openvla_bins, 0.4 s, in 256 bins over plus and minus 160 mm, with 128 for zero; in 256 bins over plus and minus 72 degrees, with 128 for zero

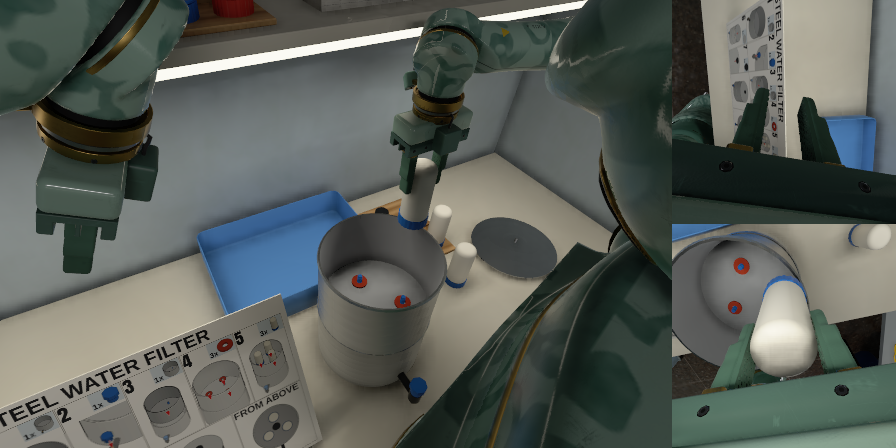R 138 -72 643, -2 72 69, 88 -32 36, 47. L -227 18 351, -45 67 59, -26 -73 63, 28. Base. Camera 784, 3 -72 -69

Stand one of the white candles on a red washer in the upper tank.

91 177 159 128 121 122 87 128 128 128 128 128 128 65 128 128 128
